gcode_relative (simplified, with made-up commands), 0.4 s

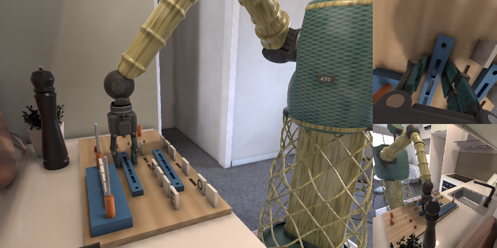R 776 -425 38, 0 0 -100, -87 49 0, 42. Base. Camera 1230 186 381, -74 -60 -30, -63 78 0

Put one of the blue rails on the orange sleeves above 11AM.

G91 G1 X-0.4 Y-0.1 Z-2.8 A0.0 B0.0 C0.0 S2.3
